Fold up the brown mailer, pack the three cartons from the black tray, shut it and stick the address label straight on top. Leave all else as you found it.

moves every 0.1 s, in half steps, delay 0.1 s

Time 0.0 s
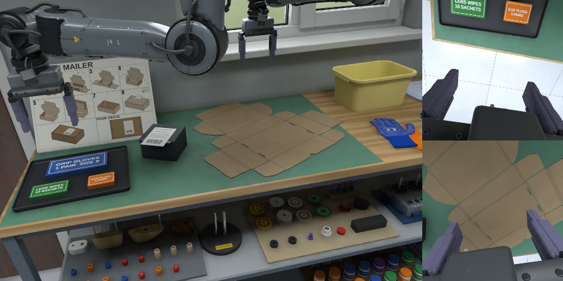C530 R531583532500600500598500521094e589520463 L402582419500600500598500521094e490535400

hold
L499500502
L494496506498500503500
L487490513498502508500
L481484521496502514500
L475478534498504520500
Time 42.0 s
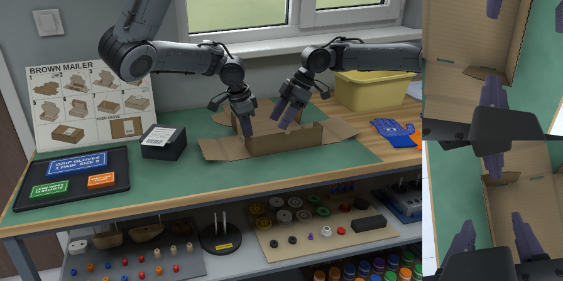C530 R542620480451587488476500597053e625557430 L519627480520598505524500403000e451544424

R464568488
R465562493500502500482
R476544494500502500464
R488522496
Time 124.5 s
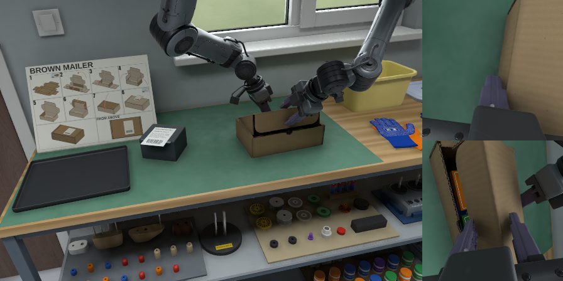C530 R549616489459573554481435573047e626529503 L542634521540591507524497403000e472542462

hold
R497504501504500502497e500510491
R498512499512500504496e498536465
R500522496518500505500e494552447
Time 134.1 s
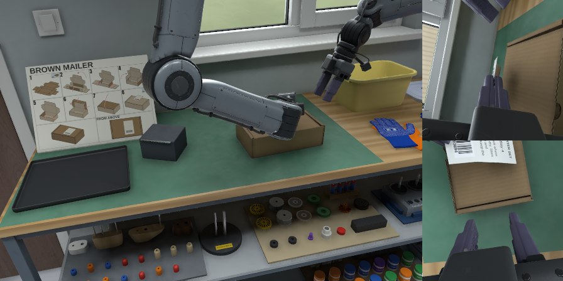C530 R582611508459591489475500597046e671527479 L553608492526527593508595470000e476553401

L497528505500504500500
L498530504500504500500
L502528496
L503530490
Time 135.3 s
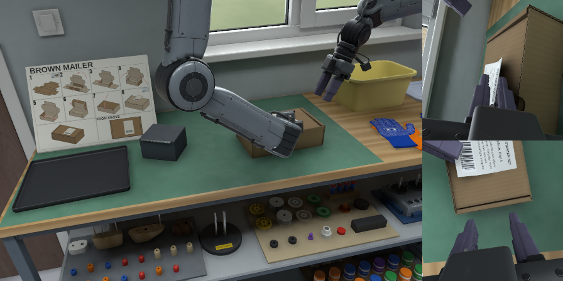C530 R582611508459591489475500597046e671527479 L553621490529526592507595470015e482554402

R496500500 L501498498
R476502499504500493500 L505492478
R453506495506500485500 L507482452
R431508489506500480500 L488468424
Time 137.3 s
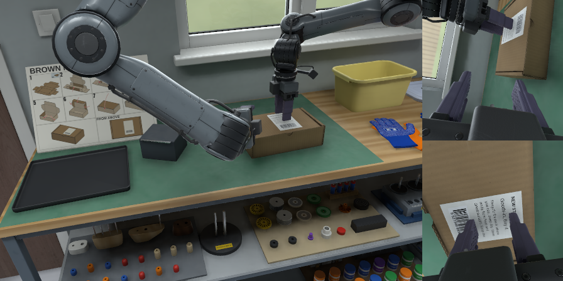C530 R550624502499600503474497596046e623538494 L519602456528527592507595470060e447531384

R503522490
R500514500
R498502499
R499490497
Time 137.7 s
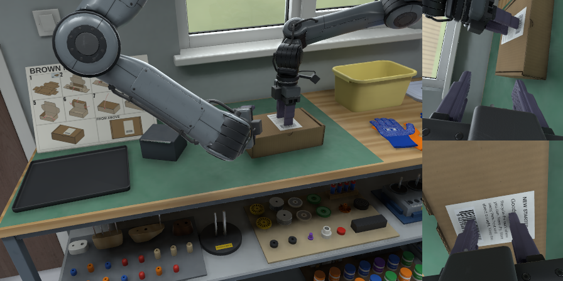C530 R551627500499600503474497597046e624539492 L519602456529527592507595470060e447531384

R500480496
R504484484
R508500472
R506516476
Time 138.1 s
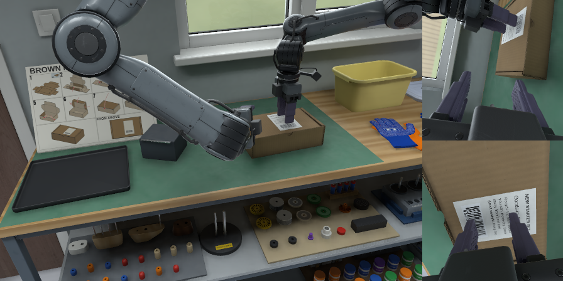C530 R551624498499600503474497596046e624540492 L519602456528527592507595470060e447531384

R502522492
R502516501
R500502500
R501484498
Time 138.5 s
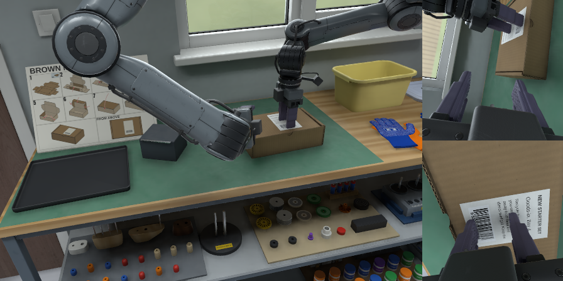C530 R552627496499600503474497596046e625541490 L519602456528527592507595470060e447531384

R504458500499500502500e511490513
R525428504497500514500e557462537
R551410502491500525540e610432549
R588428501488498527540e651430514
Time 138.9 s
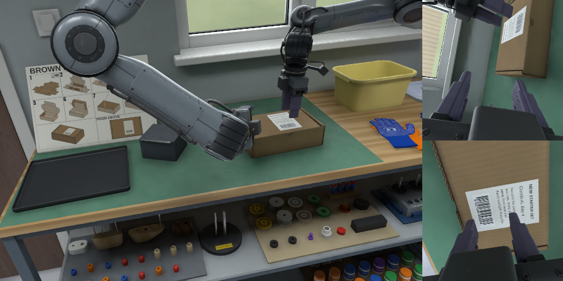C530 R555615496492600501474497597046e631537494 L518602456528527592507595470060e447531384

R609454499487498529540e674438465
R617468496489500530540e674434436
R615468500489500530540
R597472504490498527535
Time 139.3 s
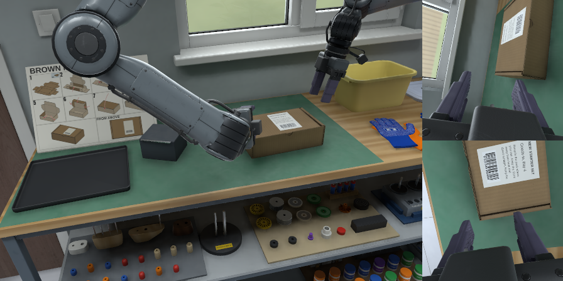C530 R579605496471595493474500597066e666522490 L519602456529527592507595470060e447531384

R575478503493498521500
R540488501
hold
hold
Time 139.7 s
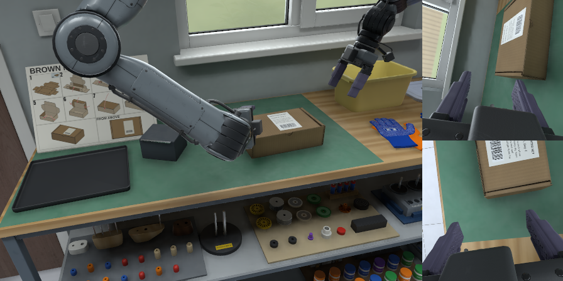C530 R593600496460591489473500596094e685509479 L519602456529527592507595470060e447531384

hold
hold
hold
hold
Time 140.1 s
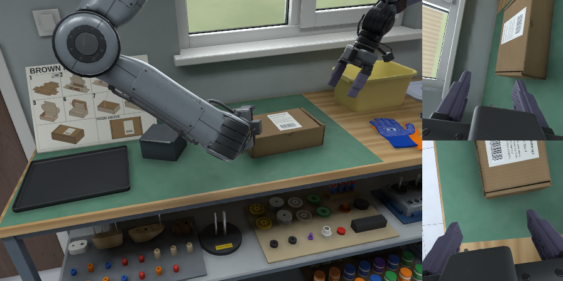C530 R592601496460591488473500596094e685509479 L519602456529527592507595470060e447531384

hold
hold
hold
hold
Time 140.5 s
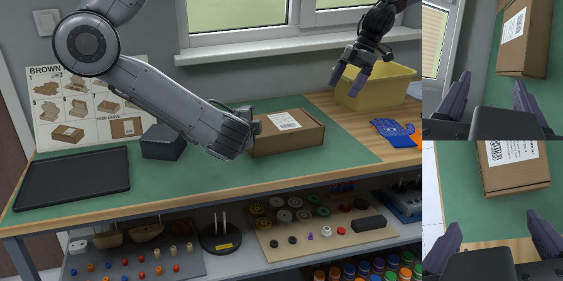C530 R592601496460591488473500596094e685509479 L519602456528527592507595470060e447531384

hold
hold
hold
hold
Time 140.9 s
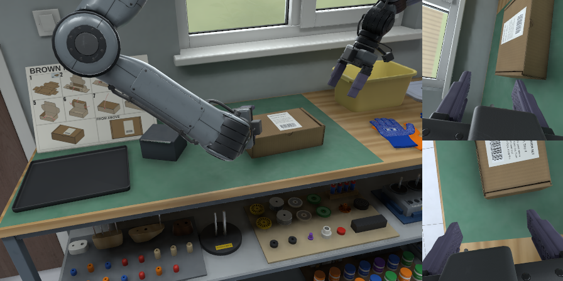C530 R592601496460591488473500596094e684509479 L519602456528527592507595470060e447531384

done
